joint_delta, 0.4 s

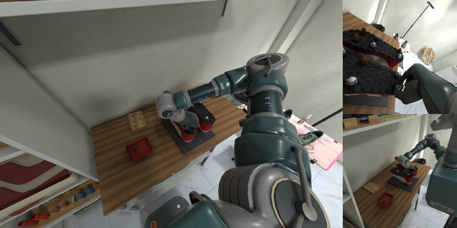R joints 103 58 -120 128 -99 108 -3, 365 -279 194, 0 -1 -100, -30 -95 1, 5, tips 15 32 124, 16 60 126, 7 43 74, -10 40 66, -21 39 59. Torso joints 723. Base. Head -30 49. Camera 120 -44 682, 57 -33 -76, -50 -87 0

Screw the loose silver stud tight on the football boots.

R492491524398666495690495t502516494i503484493m500500495r500500496l501501496 T495 B500500500
